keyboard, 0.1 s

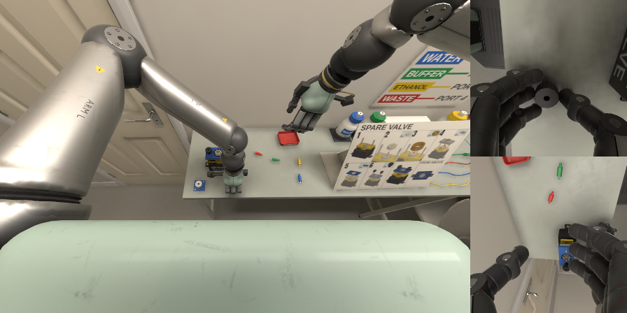R 175 363 345, -24 95 20, -3 19 -98, 44, tips 0 -32 145, 23 30 146, 0 30 146, -23 30 146. L -9 651 235, -1 100 -1, -1 1 100, 25, tips 0 20 145, 23 -15 145, 0 -23 147, -23 -14 145. Base. Head 0 60. Camera 677, 0 87 50, 100 0 0

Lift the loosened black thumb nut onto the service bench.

L> z7 thumb 0 3 0 index 0 -3 0 middle 0 -3 0 ring 0 -4 0
